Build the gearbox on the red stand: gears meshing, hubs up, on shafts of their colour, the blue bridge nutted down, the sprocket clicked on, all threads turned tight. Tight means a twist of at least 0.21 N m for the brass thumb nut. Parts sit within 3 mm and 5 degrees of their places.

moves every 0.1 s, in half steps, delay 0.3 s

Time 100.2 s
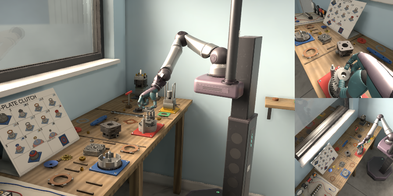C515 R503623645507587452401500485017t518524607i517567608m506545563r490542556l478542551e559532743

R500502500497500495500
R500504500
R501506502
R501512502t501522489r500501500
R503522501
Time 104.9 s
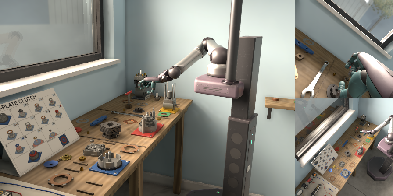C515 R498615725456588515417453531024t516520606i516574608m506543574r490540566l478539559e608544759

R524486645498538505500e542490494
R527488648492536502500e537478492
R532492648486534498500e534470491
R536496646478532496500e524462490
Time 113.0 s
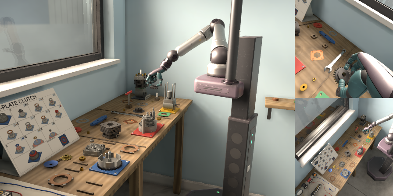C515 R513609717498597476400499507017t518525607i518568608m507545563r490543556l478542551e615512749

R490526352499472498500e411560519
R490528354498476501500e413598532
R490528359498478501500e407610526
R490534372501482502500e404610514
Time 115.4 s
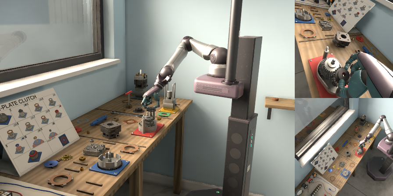C515 R508627659507597477404500471017t518525607i518568608m507545563r490543556l478542551e569540751

R502506499
R503506501
R503508501
R502510499
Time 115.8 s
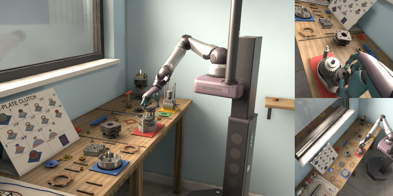C515 R507628658511597478404504472016t517525607i519568608m507545563r490543556l478542551e567538749

R502510499
R502512499
R503514501
R503516501
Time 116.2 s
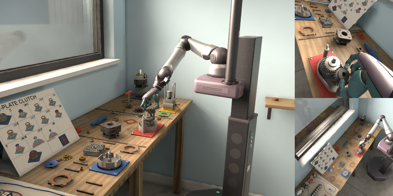C515 R508630658511597478404505472016t517525607i519568609m507545563r490543556l478542551e566539749

R503518501e502530504
R502516499e502528504
R502514499e502522504
R502508499e497508499
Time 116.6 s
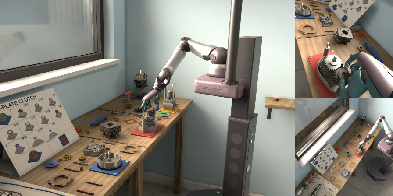C515 R507633658511597478404505472016t517525607i519568609m507545563r490543556l478542551e566543750

hold
hold
hold
hold
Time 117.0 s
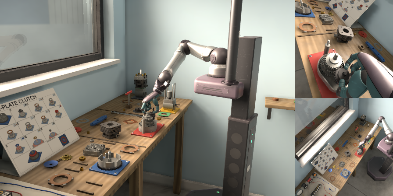C515 R507635658511597478404504472016t517525607i519568609m507545563r490543556l478542551e566546750

Rt502512495i501488495
R503498501t501500500i500499500
Rt500498500i500502500
Rt499495500i500504500
Rt497492500i499508499m500499503r500499502l500499502
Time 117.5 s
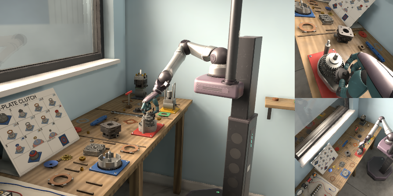C515 R507635658511597478404504472016t517525607i519568609m507545563r490543556l478542551e566546750

Rt498493499i498507499m500500506r500499504l500499504
Rt500498499i498504499m500498507l500499503
R502496499m500500506r500499506l501499505
R502490499i499499500m500500505
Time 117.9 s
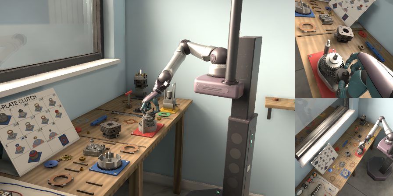C515 R508635658511597478404504472025t516519607i518574608m507544564r490542557l478541552e566546750

R504480498m500501504r500499505l501499504
R504468498r500500502l500500502
R502458499r500500502
R502460499l500500501e504460495
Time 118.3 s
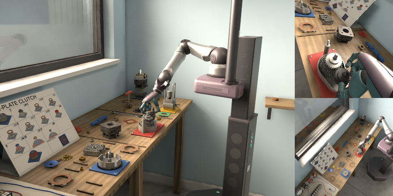C515 R507634658511597478404505472026t516518606i517576608m507543572r490541564l479540558e566544750

R502466499e505470497
R503476501
R503484501
R503490501
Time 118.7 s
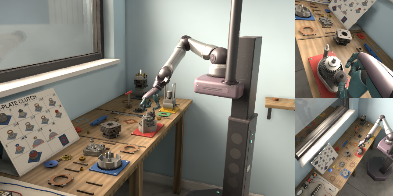C515 R508629658511597478404504472026t516518606i516576608m507544574r490540566l479539559e567538749

hold
hold
hold
hold
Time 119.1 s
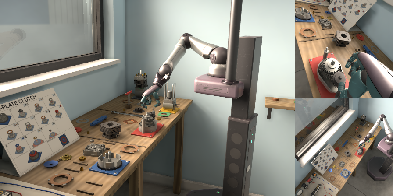C515 R508625658511597478404505472026t516518606i516576608m507544574r490540566l479539560e567535749

Rt500498504i500503505m499500504r500499501
Rt502492512i500512514m499501521r500496511l501499504
Rt501481517i502523516m498522542r498511540l501500525
Rt499474513i504525510m498555545r497541554l497523546
Rt498478505i505516503m499554530r497569541l492557540
Rt498489500m500541510l492560520
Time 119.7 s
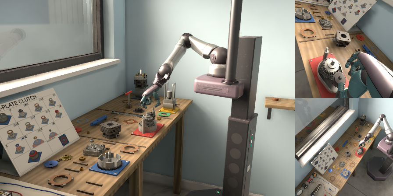C515 R508625658511597478404504472031t517516611i516580614m506543580r490539569l479539561e567535749

Rt499495499i502502500m500519500r500527501l496539500
Rr500510498l500516495
Rl500508496
Rt500502501i500499501m500499500r500501499l500503498
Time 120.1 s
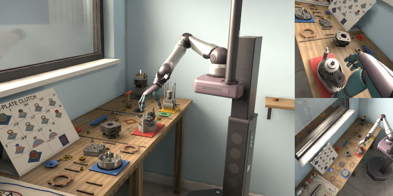C515 R508625658511597478404504472096t516490624i521605624m504598626r487597623l473586609e567535749

R502492499501502502500t500516501i500488501m500488500r500488500l500490504
R500482500i500488501l500492504
R488470504503504510500t500512500i500487500m500488500r500488500l500496502
R471464509506508520500t500505500i500488500m500488500r500488500l501491502
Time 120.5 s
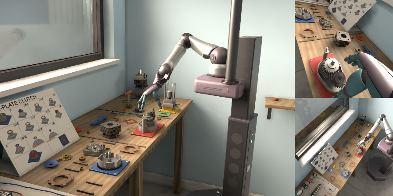C515 R508625658511597478404504472096t515489623i521605625m504605625r487605621l472602604e567535749

R448472513512514536500t500506499i500488500m500488500r500488500l501489502e508564516
R428490517515520551500t500501498i500494500m500488500r500489500l500491501e502624517
R412506521515526564500t500508499i500495500m500495500r500495500l500499499
R397520527513534572500t500504500i500499500m500499500r500497500l500498499
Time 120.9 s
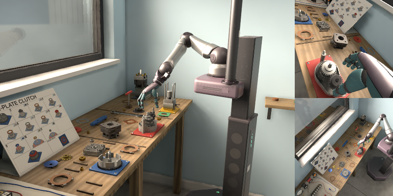C515 R505621659505598480403500474071t515505626i521589625m504591625r487591622l472592608e569534749

R388534527507538573500t500511500i500492500m500498500l500498500e506712472
R380542529500540556500t500504500i500497500e492682455
R373546530492540533500t501513498i500493499m500495499e472636442
R366544534487538500500t500499500i500502500m500499500e437564440
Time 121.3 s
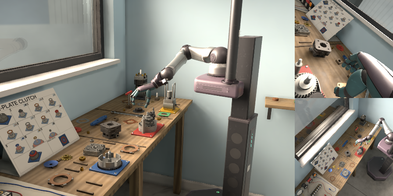C515 R486621664463593492408463490056t515511624i521581625m504581625r487580622l473583609e569568750

R360544535483538473500t500498500i500502500e411514438
R358540535487536448500e384470429
R359538533490532433500e369444413
R373532525493526431500e374438401
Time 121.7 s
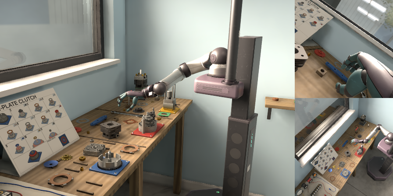C515 R465628669447585499416447510042t516520624i521575625m504578625r487580622l473581609e565584743

R390528519495520439500e390448393
R422522511497512459500
R448520509499508476500
R473514505
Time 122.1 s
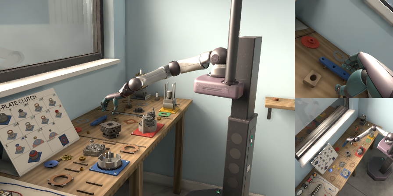C515 R439637676485599501406485532049t515515624i521579625m504579625r487580622l473581609e539575724

R487512505
R496508502
hold
hold
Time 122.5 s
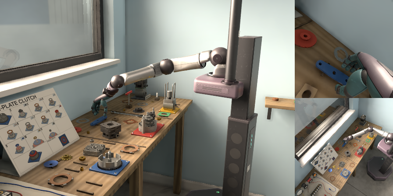C515 R431641677500600500407500537049t515515624i521579625m504579625r487580622l473581609e533573716

hold
R498506501
R495514503
R493524504500498500500
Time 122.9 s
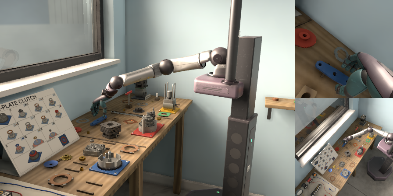C515 R430642678500600500407500537049t515515624i521579625m504579625r487580622l473581609e532574715

R495528503
R496528502
R500522500
R503514501
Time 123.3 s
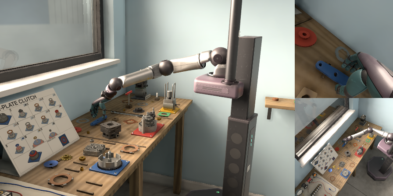C515 R429645678500600500407500536049t515515624i521579625m504579625r487580622l473581609e532575713

R503508501
hold
hold
hold
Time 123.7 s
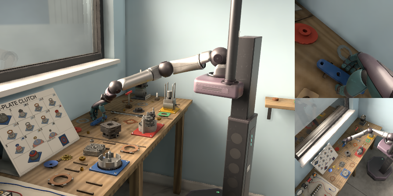C515 R428649678500600500407500536049t515515624i521579625m504579625r487580622l473581609e531577712

Rt500506500i500494500m500494500r500494500l500495500
Rt500512500i500488500m500488500r500488500l500489500
Rm500488500r500488500l500489500
Rt500511500i500488500m500488500r500488500l500489500
Rt500502499i500498499m500499499r500495500l500494500
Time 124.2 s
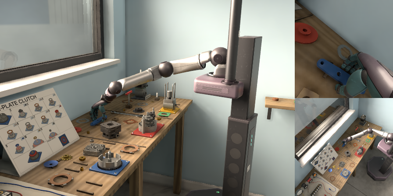C515 R428650678500600500407500536043t515517624i521576625m504576625r487577622l473579609e531577712

Rt501515496i499495498m500498498r501498499
Rt502526491i499491496m500497497r501497499
Rt502529491i499487497m500494498
Rt501527491i500485496m500492498l500499500
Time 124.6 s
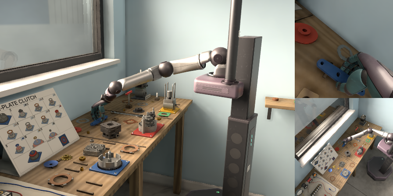C515 R428650678500600500407500536031t516522625i521568625m504567626r487566622l472567609e531577712

R503490501i500484496r500496499
R504480500r500495499
R506460499500500504500e503488514
R512440496500500509500e512488528
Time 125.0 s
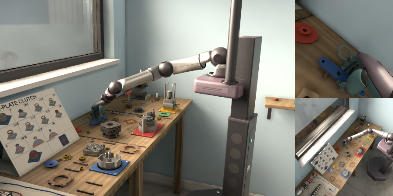C515 R428650678500600500407500536028t517526624i521569625m504568625r487567622l472566609e531577712

R529424491501500524500
R555418485501500540500
R587422473501500558500t499526491m501492497r501495498e575518592
R614430463500500570500e589548584
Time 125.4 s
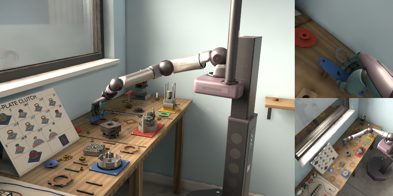C515 R429643678497600500407497536028t517525624i521569625m504568625r487567622l472565609e532575714

R632442451497498567500e593570566
R639450446494498557500e585570546
R640458445492498533500e566552531
R638464444491498509500e541528519
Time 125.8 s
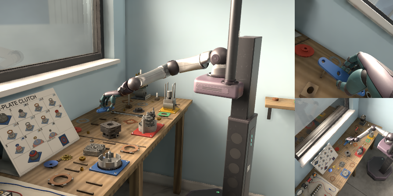C515 R443629673462592502414464536028t517525624i521569625m504568625r487567622l472565609e544577729

R634468446493498479500e514502509
R632470447497500454500e484484495
R630472446502500434500e457476477
R627478445506498425500e441478461
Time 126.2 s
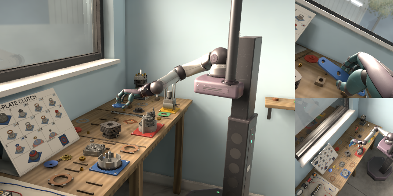C515 R466621663445584497422450537028t516525624i521569625m504568625r488567622l472565609e556587736

R617488448509496430500e441486456
R603500455507496444500e447478458
R576512469507498465500e459470474
R551520480t498526491r500496499e471464488
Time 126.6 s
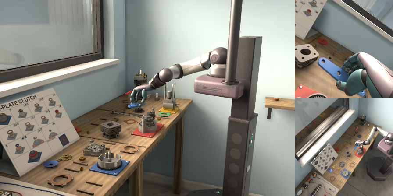C515 R490617654479598497409482538028t516525624i521569625m504568625r488567622l472565609e552584733

R527522491503500492500e483466498
R513518495e489472501
Re494482501
hold
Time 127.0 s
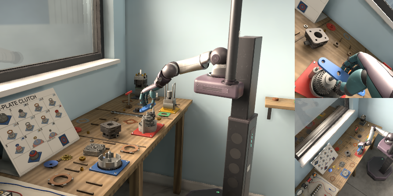C515 R503620649499600500407499536028t516525624i521569625m504568625r487567622l472565609e544578728

hold
hold
R502500499501494502500
R502502499501490502500
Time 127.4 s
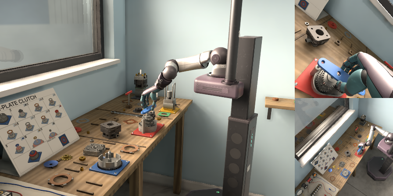C515 R504622649500600500407500536028t515525624i521568625m504568625r487567622l472565609e543576728

R502506499501490502500
R502506499
R503508501
R503510501
R503512501
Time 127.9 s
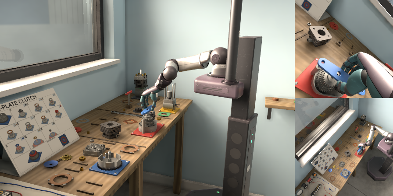C515 R504622649499600501405499532028t515525624i521568625m504568625r487567622l472565609e543575729

R503514501
R503514501
R503514501
R503514501
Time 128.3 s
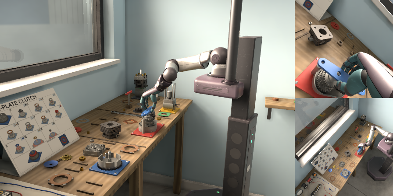C515 R504624648499600501405499531028t515525624i521568625m504568625r487567622l472565609e544576730

R502514499
R502512499e504512498
R503508501
hold
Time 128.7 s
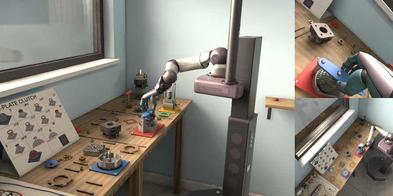C515 R504627649499600501405499531028t515525624i521568625m504568625r487567622l472565609e544576730

hold
hold
Rt499514497i500492498m500496499r500497499
R503498501t501500500i500499500m500499500r500499500
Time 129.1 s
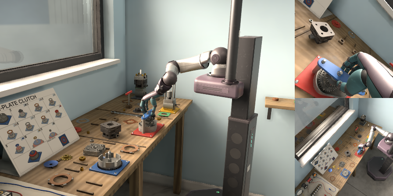C515 R504629648499600501405499531029t515525624i521568625m504568625r487567622l472565609e545578729

Rt500498500i500502500m500502500r500502500l500502500
Rt500496500i500504500m500504500r500505500l500505500
Rt499493500i500508500m500509500r500511500l500513500
Ri500508500r500509500l500512500
Rt500496500i500504500m500504500r500505500
R502496499t500499500
R502488499
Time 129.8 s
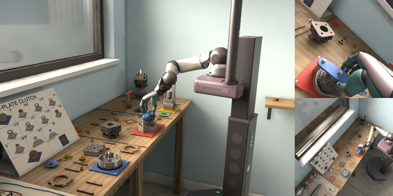C515 R504629649499600501405499531037t515520624i521573625m504572625r487573622l472571610e545578730

R503476501
R503468501t500501500
R503464501
R503468501
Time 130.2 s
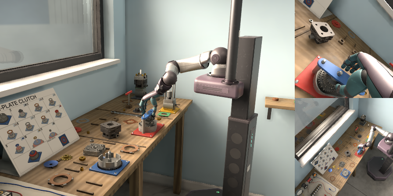C515 R504628648499600501405499532046t515516624i521577625m504577625r487578622l472579609e544578729

R503476501e497494499
Re499502498
hold
hold
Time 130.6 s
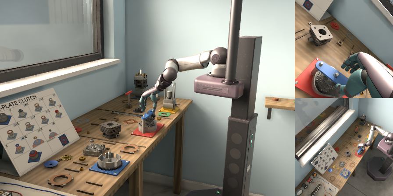C515 R504623649499600501405499532045t515517624i521577625m504577625r487578622l472579609e544575730

R502498499
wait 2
R503498501t500497501i499504501m500496498r501498499
Rt500488502i498514502m500482488r501486494l501494499
Rt500478501i496523500m501469469r502467475l504476491
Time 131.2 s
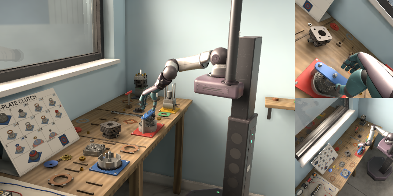C515 R503621648499600501405499531045t515517624i521577625m504577625r487578622l472579609e543575729

Rt500475498i495523497m502472460r502465456l507461472
Rt500482497m502485465r502479453l505467458
Ri498506498m501496482r501494469l503484463
Rm500499492l500498477
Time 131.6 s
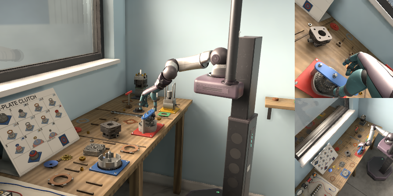C515 R504621649499600501405499531058t515501626i518596627m505551605r488553607l475563605e543575730

Rm500500495r500501497
Rm500501496r500500499l500501497
Rr500500499l501500498
R503496501t500510501i499495501l501500499
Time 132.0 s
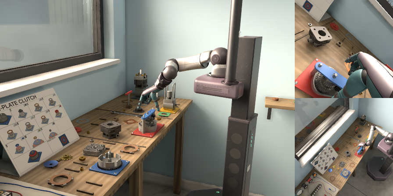C515 R504621649499600501405499531071t515488623i515605624m506543578r490540567l478538562e543575730

R503488501t500516500i499489501
R503474501499498503500t500515498i500488501
R505452502497496508500t500512493i500487495
R508430507498494514500t500512486i500487488e507472519
R514416518498490522500t501511486i501487483e522470529
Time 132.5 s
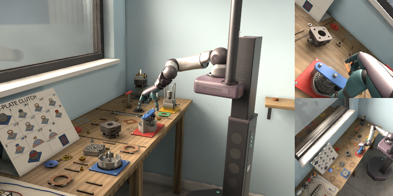C515 R503621649499600501405499532060t515496624i515600625m506544574r490540566l479539560e543575730

R519414528497488524500t501512489i501490487e539468549
R527438542497486524500t501505495i502492494e563472564
R530468554499486523500t500505498i500497499e584484571
R535510567505482522500t500501499i500499499e617500581
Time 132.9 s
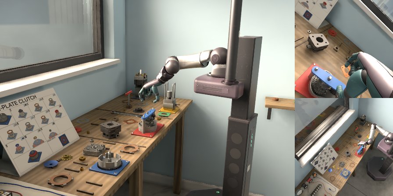C515 R504610650491600500404492528034t516513612i515581614m506544574r490540566l479539560e545570732

R541542578508480523500t500507498i500495498m500500498r500500498l500501498
R543572583511474517500t500501500i501496499m500500499r500500499l500500499
R546590584513472507500t500506499i501491498m500500498r500501498l500501498e676480566
R542602584514470493500t500497501i500501501m500500501r500500501l500500501e658458548
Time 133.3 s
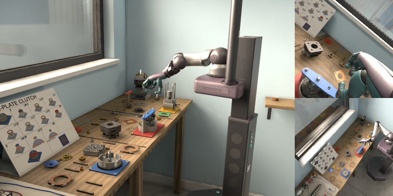C515 R508603658477597498404478519024t516520607i516574608m506544574r490540566l479539560e558567744

R539606583512470480500t500498500i499503501e627438531
R534606584508472469500e582412518
R534604582503476462500e545406508
R528592571499480464500i500501500e514418502
